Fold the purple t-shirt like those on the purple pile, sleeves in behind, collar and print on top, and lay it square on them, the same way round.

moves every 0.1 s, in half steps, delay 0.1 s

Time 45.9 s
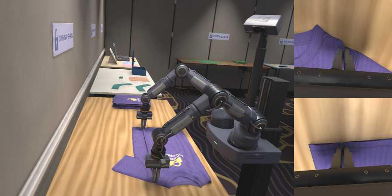C516 R504679658500600500599500511005e562566656 L521679504500600500401500489005e581569513

R530470506 L530470502500500500495
R536458507 L536458502
R538456508 L540456502
R536458507 L540458502
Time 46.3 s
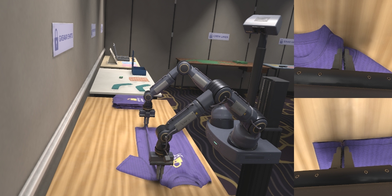C516 R511673659500600500599500511005e568558657 L528673504500600500401500489003e587561513

R539456506 L538456503
R538458508499502497500 L538456503
R539458506 L540456504
R541458507500500500500 L540458504
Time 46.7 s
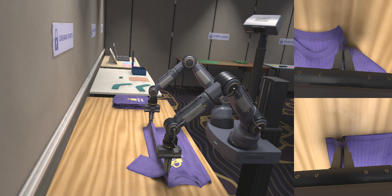C516 R518665660500600500599500511005e574551659 L535665505500600500401500489003e593553514

R541458507 L540460504
R539460506 L540460504
R539460506 L540460504
R540458504 L541458505
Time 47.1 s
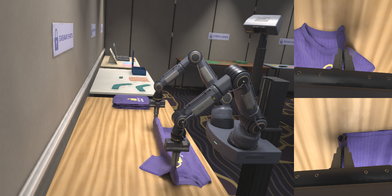C516 R527655662500600500599500511005e586541661 L544655506500600500401500489003e605544515

R541458505 L541458505
R541460507 L541460505
R539460506 L541462505
R541460505 L541460505
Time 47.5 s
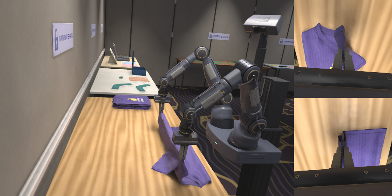C516 R536646663500600500599500511005e596534663 L553646507500600500401500489003e615537516

R541462507 L540460504
R541460505 L541460505
R541460505 L541460505
R541460505 L541460505
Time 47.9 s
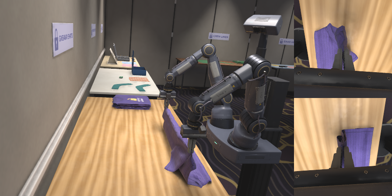C516 R543638663500600500599500511005e605531666 L561638508500600500401500489003e624533517

R541460507 L541460505
R543462507 L543462506
R543462506 L543462506
R543460506 L543462506
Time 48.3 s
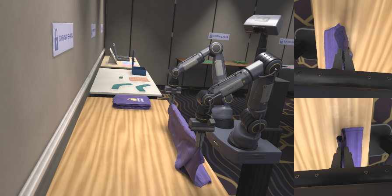C516 R554629665500600499599500511005e621528672 L571629509500600500401500489003e639530519

R541462505 L541462505
R541464507 L541462505
R534470506 L533470503
R524478504 L523480501
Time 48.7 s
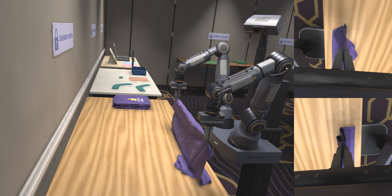C516 R561621665500600499599500511005e631529677 L579622510500600500401500489003e649529520

R513488501 L513488499
hold
hold
L502500501
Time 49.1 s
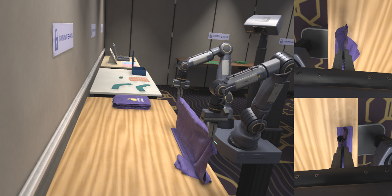C516 R565619666500600499599500511005e635529680 L582619510500600500401500489003e653529521

hold
hold
hold
hold
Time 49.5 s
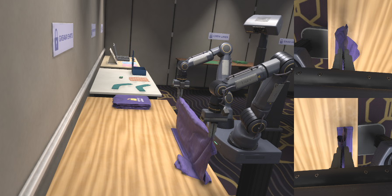C516 R565619666500600499599500511005e635529679 L582619510500600500401500489003e653529521

hold
hold
hold
hold
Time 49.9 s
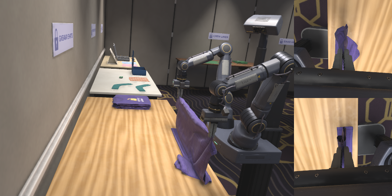C516 R565619666500600499599500511005e635529679 L582619510500600500401500489003e653529521

hold
hold
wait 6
R492504499501500498500 L492502499
R481508498 L479508498501500498500
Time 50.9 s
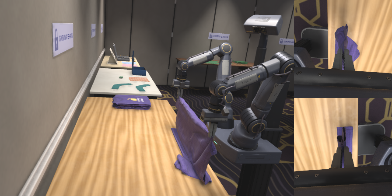C516 R564619666501600500599499511005e634529679 L581619510500600500401500489003e652529520

R468516497501500498500 L467516495502500496500
R462524497502500496500 L461524494500500496500
R460528496500500496500 L457528494500500496500
R463530495500500496500 L459530495500500496500
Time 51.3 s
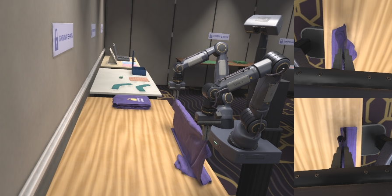C516 R556624665504600500599496511005e622528673 L573624509504600501401504489003e640530519

R465532496501500494500 L462532497500500496500
R465534496501500494500 L465534496501500494500
R467534497501500494500 L465534496501500494500
R467534497502500494500 L467534497501500494500
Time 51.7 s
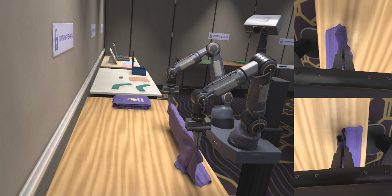C516 R548632664509600500599491511005e608530666 L564632508509600501401509489003e626533518

R468536497502500494500 L467536497500500496500
R469538496500500496500 L467536497500500496500
R468538497500500496500 L468536497501500494500e446528488
R468536497501500494500 L469536496501500494500
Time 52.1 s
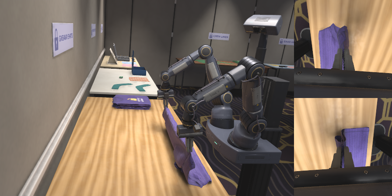C516 R541639663513599501599487511005e598534663 L557639507513599501401513489003e616536517

R468536497501500494500 L467538495501500494500
R469538496501500494500 L467538497501500494500
R470538498501500494500 L468536497501500494500
R471538496501500494500 L471536496501500494500
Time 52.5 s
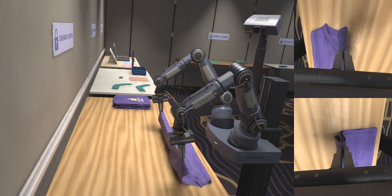C516 R533649662519598501598481511005e583542659 L549649506519598502402519489003e601546515

R471538496501500494500 L471538496501500494500
R471538496502500494500 L469538496501500494500
R470540498501500494500 L469540496501500494500
R470540498501500494500 L468540497501500494500
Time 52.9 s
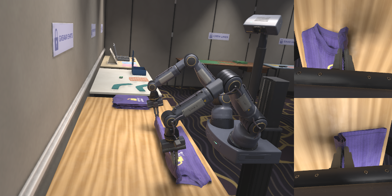C516 R526658661524597502596476511005e573552656 L542658505524597503403524489003e591555515

R472540499501500494500 L470540498501500494500
R471538496501500494500 L471538496501500494500
R471538496501500494500 L471538496501500494500
R471540496502500494500 L470540498501500494500
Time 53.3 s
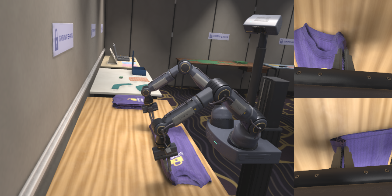C516 R520665661529596502595471511005e566560655 L535666505528596504405528490003e584563515

R473540497502500494500 L471540496501500494500
R473538497501500494500 L473538497501500494500
R478532499500500496500 L479530498500500496500
R485524500 L486522498500500496500
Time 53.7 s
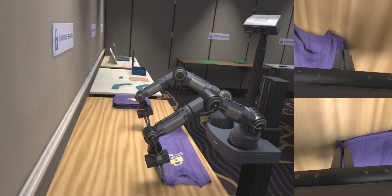C516 R513675660534594503593466510005e558575653 L528675504533594504406533490003e575579516

R494510499500500500500 L494510499
hold
hold
L502498501
hold
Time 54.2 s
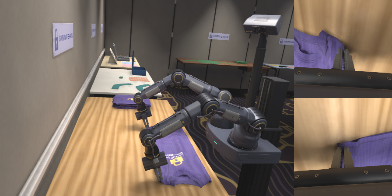C516 R512677660534594503593466510005e557577653 L527677504534594504407534490003e574581516

hold
R498498499 L496498498
R494498499 L492498499
R492500499 L489500500
R492500499500500500521 L491500501500500500523
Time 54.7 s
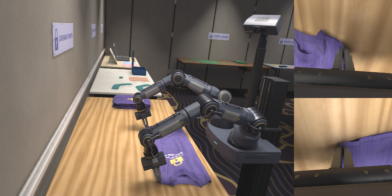C516 R511676660534594503593466510005e556578653 L526677504534594504407534490003e573583517

L496498500
hold
R502498501
hold
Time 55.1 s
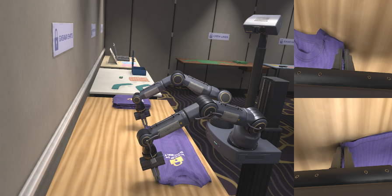C516 R510677660534594503593465510016e556579653 L524677504534594504407534490018e572585517

hold
hold
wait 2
R496482500500500500503 L496482500
R489466500500500500505 L490466498500500500505
